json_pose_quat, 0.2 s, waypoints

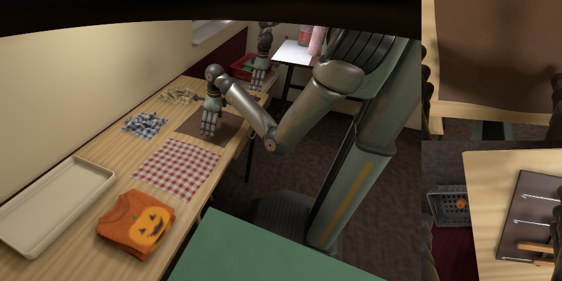R 389 -383 858, 0 0 -100, 0 100 0, 126, tips 0 -75 145, 23 74 147, 0 74 147, -23 74 147. L 484 49 831, 0 0 -100, 0 -100 0, 126, tips 0 76 145, 23 -74 147, 0 -74 147, -23 -74 147. Base. Camera 168 847 1446, 30 -71 -64, -92 -39 1
{"right": {"position": [0.389, -0.383, 0.858], "rotation": [0.002, 0.000, -1.000, 0.000], "gripper": 0.126, "thumb": [0.000, -0.075, 0.145], "index": [0.023, 0.074, 0.147], "middle": [0.000, 0.074, 0.147], "ring": [-0.023, 0.074, 0.147]}, "left": {"position": [0.484, 0.049, 0.831], "rotation": [0.000, -1.000, 0.000, 0.001], "gripper": 0.126, "thumb": [0.000, 0.076, 0.145], "index": [0.023, -0.074, 0.147], "middle": [0.000, -0.074, 0.147], "ring": [-0.023, -0.074, 0.147]}, "base": [0.000, 0.000, 0.000]}

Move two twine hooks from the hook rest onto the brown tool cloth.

{"right": {"position": [0.389, -0.383, 0.857]}, "base": [0.034, 0.008, -0.027]}
